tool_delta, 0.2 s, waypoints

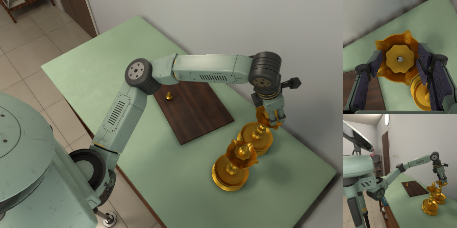R 327 667 418, 41 91 9, 20 0 -98, 58. Base. Camera 901, -1 85 52, 100 1 0

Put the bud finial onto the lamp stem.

R499491481505497489486 B500500500
